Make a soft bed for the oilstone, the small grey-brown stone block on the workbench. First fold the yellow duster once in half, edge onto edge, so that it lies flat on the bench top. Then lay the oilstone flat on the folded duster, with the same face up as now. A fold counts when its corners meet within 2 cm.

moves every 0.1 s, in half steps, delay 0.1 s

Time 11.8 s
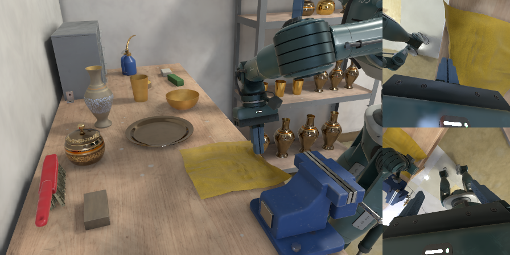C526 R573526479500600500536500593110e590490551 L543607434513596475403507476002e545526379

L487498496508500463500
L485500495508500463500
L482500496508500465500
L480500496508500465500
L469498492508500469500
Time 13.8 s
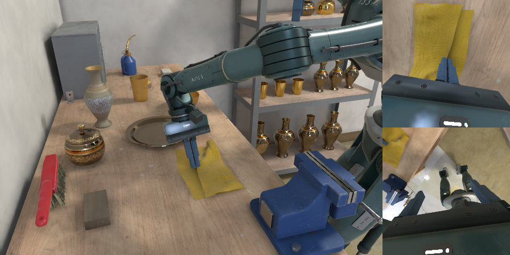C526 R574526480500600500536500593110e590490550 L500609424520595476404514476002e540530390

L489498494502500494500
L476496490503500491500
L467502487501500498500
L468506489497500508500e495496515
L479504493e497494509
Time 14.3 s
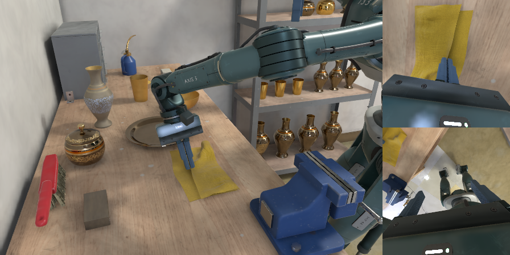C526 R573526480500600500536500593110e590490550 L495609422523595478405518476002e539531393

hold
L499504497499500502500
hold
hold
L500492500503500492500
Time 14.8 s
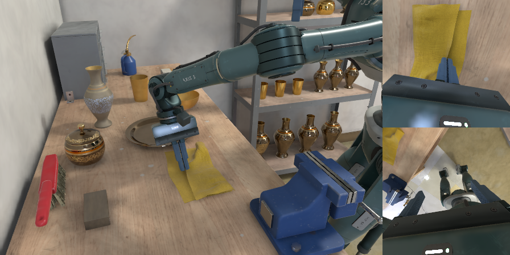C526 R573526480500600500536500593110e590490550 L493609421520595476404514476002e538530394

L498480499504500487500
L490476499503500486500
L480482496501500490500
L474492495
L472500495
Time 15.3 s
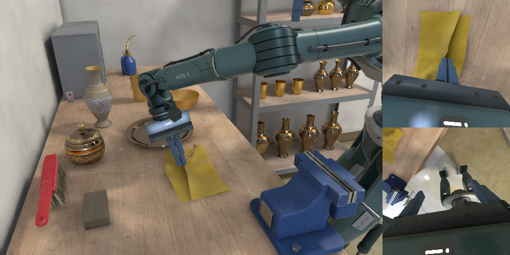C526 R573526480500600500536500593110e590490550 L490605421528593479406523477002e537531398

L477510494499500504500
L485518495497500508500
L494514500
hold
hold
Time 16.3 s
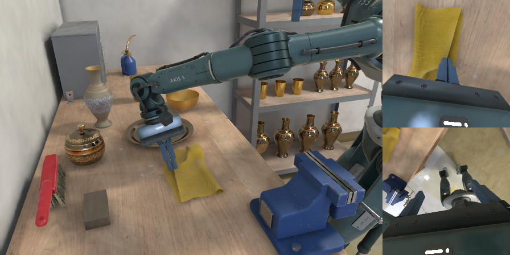C526 R573526480500600500536500593110e590490550 L485608420526594478405521476003e536534403

L500500500500500500540
L500500500500500500540
L500500500500500500540
L500500500500500500540
L500500500500500500540
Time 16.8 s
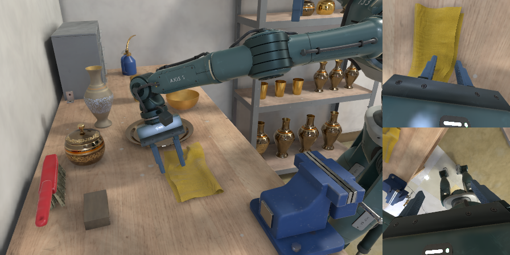C526 R573526480500600500536500593110e590490550 L485608420526594478405521476048e536534403

L500500500500500500540
L500500500500500500540
L500500500500500500540
hold
hold
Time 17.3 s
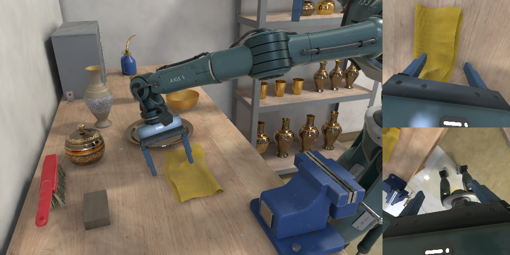C526 R573526480500600500536500593110e590490550 L485608420526594478405521476093e536534403

hold
hold
L500498500
L501486498500502500500
L497472497499506502500
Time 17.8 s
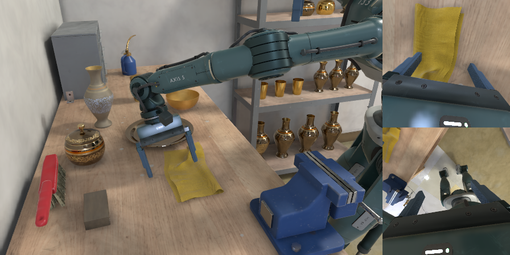C526 R573526480500600500536500593110e590490550 L485607420526594478405521476110e536534403

L492462493501512503500
L487458489499520504500
L480462483498528506500
L475470481498532506500
Re500500500 L470480475498536506500e503480491
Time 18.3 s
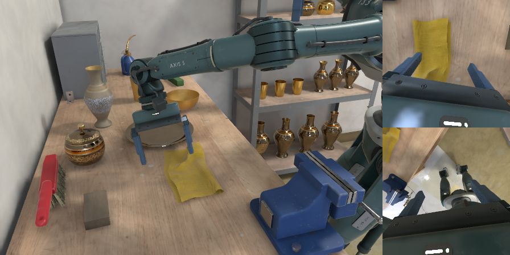C526 R573526480500600500536500593110e590490550 L482598417518595473402517493110e537528399

L467486472497538508500
L466494470497538508500
L464498469497536508500
L464502469497536508500
L462502468499538508500
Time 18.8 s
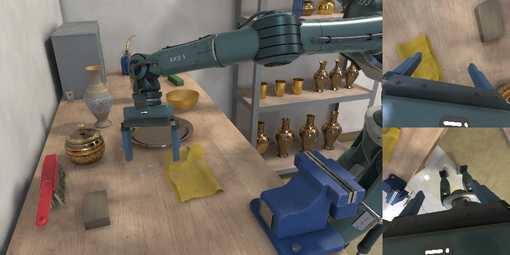C526 R573526479500600500536500593110e590490550 L473595409502595468404511526110e538525396

L464502469499538508500
L464502469497536508500
L464502469497536508500
L462500468497538508500
L463500466497538508500e508498482
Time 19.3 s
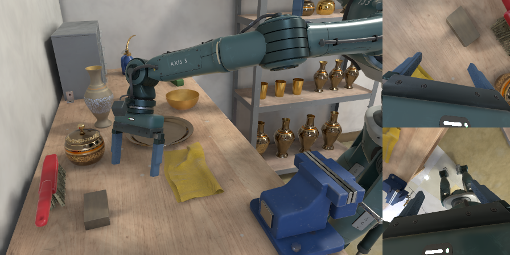C526 R573526480500600500536500593110e590490550 L463596401484594468418505557110e539526391

L462502468499536508500e508498484
L462500468499536508500
L464502469497536508500
L464502469497538508500
L464502469497538508500
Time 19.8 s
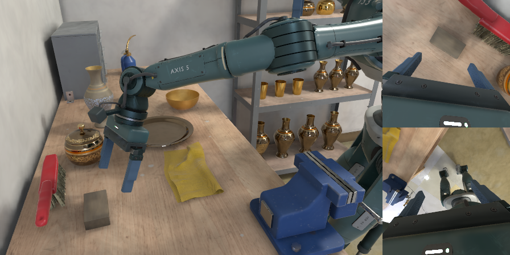C526 R573526479500600500536500593110e590490550 L453596392468591475442502581110e541527387

L466500470497534508500
L468500475499530508500
L475502479500524506500
L482502484499518504500
L490500492499510502500
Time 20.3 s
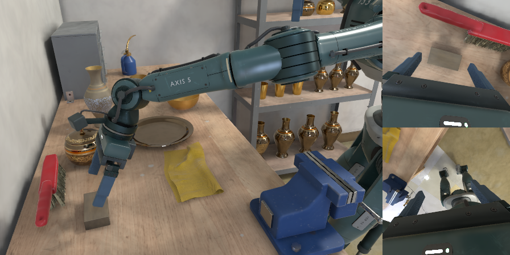C526 R573526479500600500536500593110e590490550 L445596385456589485466500594110e542530385

L496498499499504502500
L500500500
hold
L500502500
L499516502
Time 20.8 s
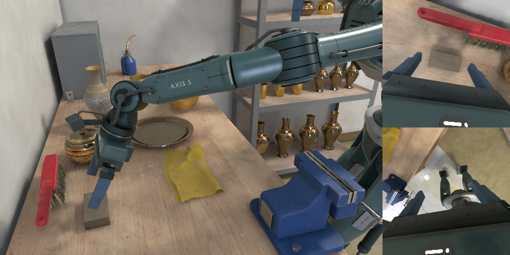C526 R573526479500600500536500593110e590490550 L445596385455588486469500595110e542531385

L499532504501502498500
L499542504
L499540504500502500500
L502534501
L502526501
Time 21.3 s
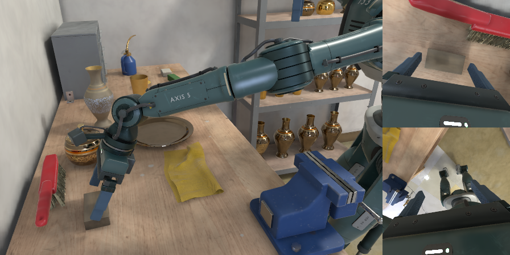C526 R573526480500600500536500593110e590490550 L444605385455588486471500596110e541536388

L500522500
L500522500
L500514500
hold
hold
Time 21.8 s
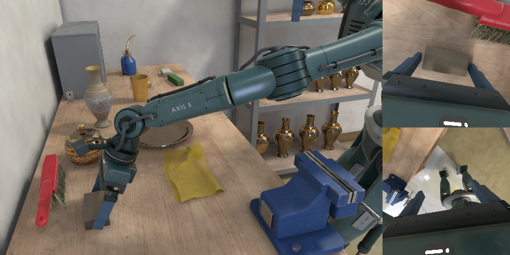C526 R573526479500600500536500593110e590490550 L444610385455588486471500596110e541540390

L500500500500500500460
L500500500500500500460
L500500500500500500460
L500500500500500500460
L500500500500500500490
L500500500500500500490
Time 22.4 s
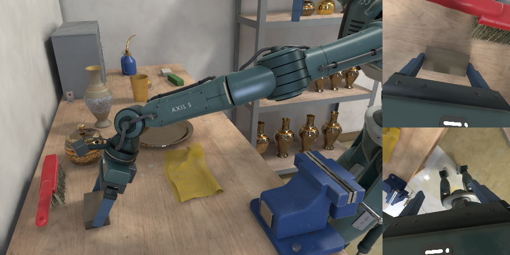C526 R573526480500600500536500593110e590490550 L444610385455588486471500596096e541540390

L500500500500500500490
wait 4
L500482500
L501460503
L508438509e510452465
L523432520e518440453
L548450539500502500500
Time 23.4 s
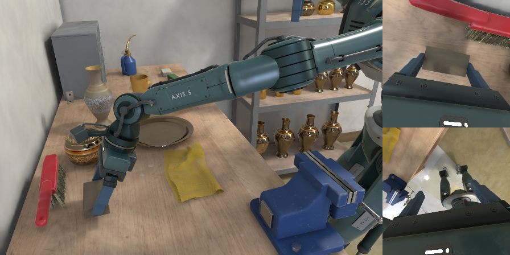C526 R573526479500600500536500593110e590490550 L446601387455588486471500596096e542534386

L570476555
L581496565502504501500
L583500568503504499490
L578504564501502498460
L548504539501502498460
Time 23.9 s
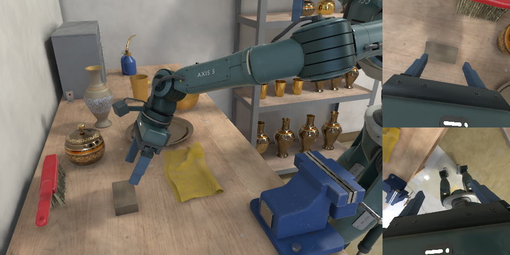C526 R573526479500600500536500593110e590490550 L465596402454588488473500596079e550525372

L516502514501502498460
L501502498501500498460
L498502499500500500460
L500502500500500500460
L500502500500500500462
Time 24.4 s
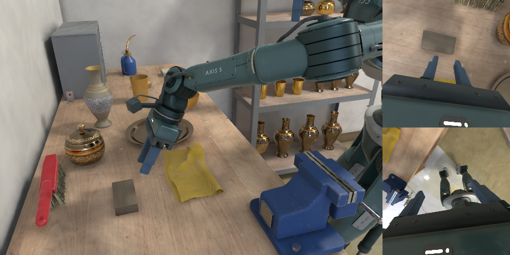C526 R573526480500600500536500593110e590490550 L468596405454588488474500596034e551525370

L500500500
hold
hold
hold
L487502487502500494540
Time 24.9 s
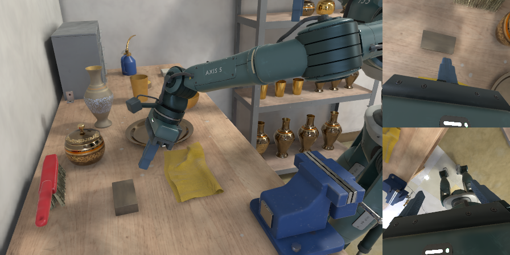C526 R573526480500600500536500593110e590490550 L468596405455588488473500596000e551525370

L475506475503500486540
L465510465504500480540
L462508464506502477540
L467508468505502479540
L474504477505500485540
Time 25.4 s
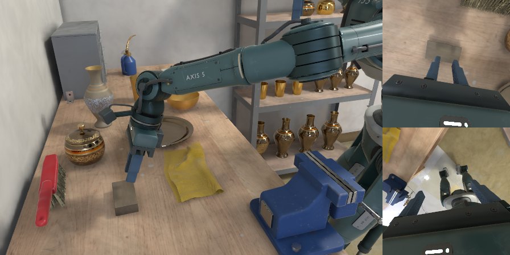C526 R573526479500600500536500593110e590490550 L461598398469595492474500597034e547526376

L486502485502500494540
L496500494501500498540
L500500500500500500540
L500500500500500500540
L500500500497500501536
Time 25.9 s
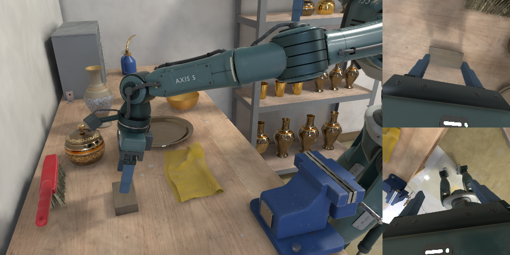C526 R573526480500600500536500593110e590490550 L458599395474596494474499597079e544529381

hold
L500500500500500500500
hold
hold
L499520502500498500500
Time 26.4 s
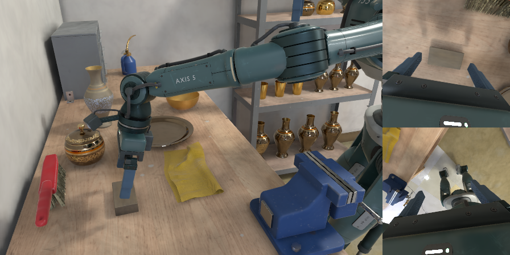C526 R573526479500600500536500593110e590490550 L458599395473596493474500597110e544529381

L499540502500496500500
L500544500
L501534498
L502528501
L502526501
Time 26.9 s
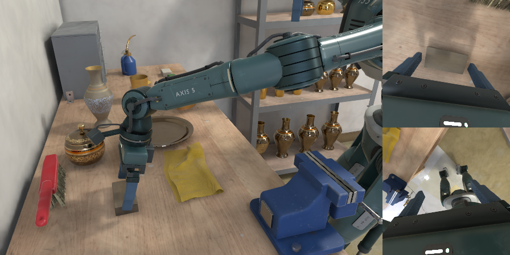C526 R573526479500600500536500593110e590490550 L458607395474596493473500596110e543533383

L500516500
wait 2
L500500500
L500500500500500500460
L500500500500500500460
L500500500500500500460
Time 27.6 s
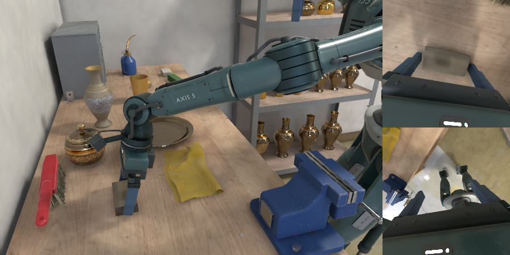C526 R573526480500600500536500593110e590490550 L458610395474596493473500596110e543534384

L500500500500500500460
L500500500500500500490
L500500500500500500490
L500500500500500500490
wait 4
L500480500
L501458503e504472489
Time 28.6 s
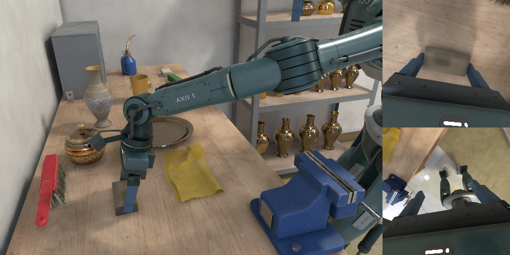C526 R573526480500600500536500593110e590490550 L459610395474596492473500596096e543534384

L513436513e508458475
L531432527
L554452546500502500500
L572480562
L583496572500502500500
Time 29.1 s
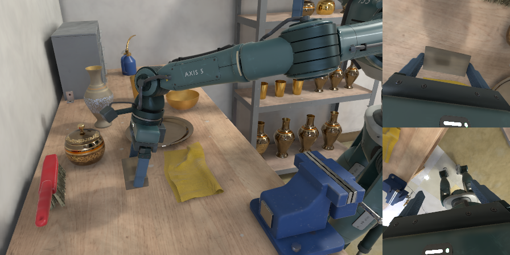C526 R573526479500600500536500593110e590490550 L467597402473596492473500596096e546526377

L585496575502504501500e516484478
L585496573
L582502570501502498500
L569522559501502498500
L550542544
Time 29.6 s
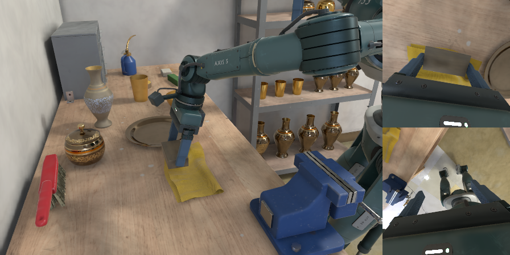C526 R573526479500600500536500593110e590490550 L489597421473596493476500597096e551523371

L528550524
L509542510
L502532501
L502522501
L500512500
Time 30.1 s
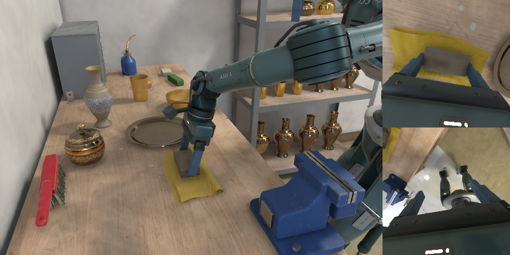C526 R573526479500600500536500593110e590490550 L494609425474596494476500597096e549526373

hold
hold
hold
L500498500500500500515
hold
hold
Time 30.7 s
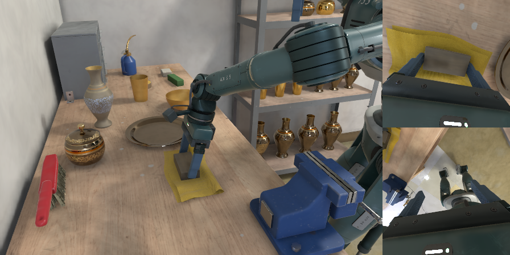C526 R573526480500600500536500593110e590490550 L493610425473596494476500597103e549527373

hold
L501492498
L500476500
L499456502
L501440503
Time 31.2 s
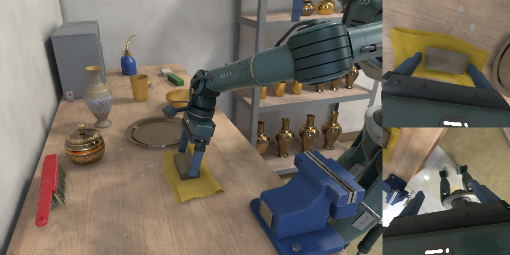C526 R573526479500600500536500593110e590490550 L494606425473596494476500597110e549526373

L506428506e510470489
L513414517e506464496
L522414529
L530422537
L528440537
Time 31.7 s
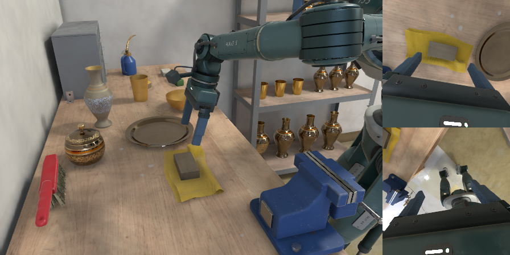C526 R573526480500600500536500593110e590490550 L497586430473596494476500597110e551519371

L521454530
L513474517
L506488506
hold
hold
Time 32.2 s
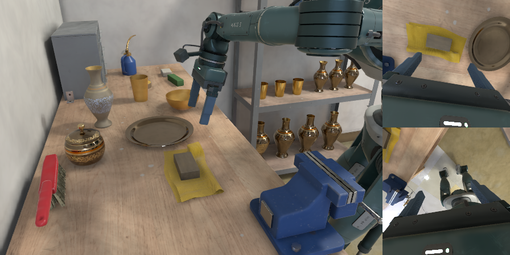C526 R573526479500600500536500593110e590490550 L502577435473596494476500597110e550516372

hold
hold
hold
hold
hold
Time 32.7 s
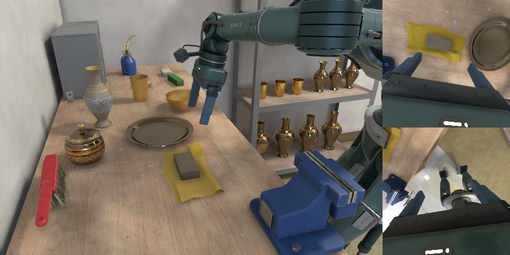C526 R573526480500600500536500593110e590490550 L502577435473596494476500597110e550516372

hold
hold
hold
hold
hold
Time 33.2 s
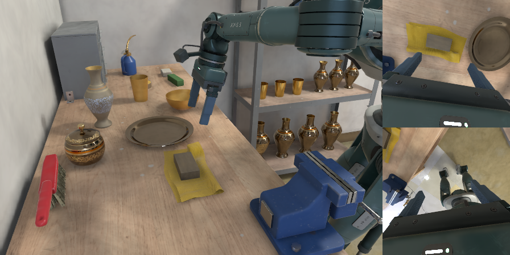C526 R573526480500600500536500593110e590490550 L502577435473596494476500597110e550516372

done
